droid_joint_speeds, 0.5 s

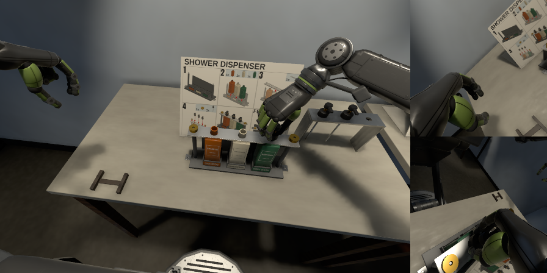R joints 91 41 -89 84 127 -84 -78, 457 -145 183, -1 -1 -100, -49 87 0, 23, tips 15 27 124, 21 65 126, 4 66 125, -12 59 122, -28 61 109. L joints 136 89 -108 118 92 -80 20, 398 380 309, 0 -1 -100, -99 17 0, 33, tips 15 -23 125, 23 -71 125, 7 -71 125, -10 -40 66, -21 -39 59. Torso joints 426. Base. Head 7 50. Camera 99 11 571, 64 8 -77, 12 -99 0

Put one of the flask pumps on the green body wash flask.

[0.30, 0.47, -0.37, 0.85, -0.76, 1.13, 2.10, 0.91, -0.001, 0.001, -0.002, 0.000, 0.000, 0.000, 0.000, 0.000, 0.000, 0.000, 0.000, 0.000, 0.000, 0.000, 0.000, 0.00, 0.00, 0.00, -0.01, 0.00, 0.00, 0.00, 0.66, 0.000, 0.000, 0.000, 0.000, 0.000, 0.000, 0.000, 0.000, 0.000, 0.000, 0.000, 0.000, 0.000, 0.000, 0.000, 0.000, 0.000, 0.000, 0.000, 0.00, 0.00]
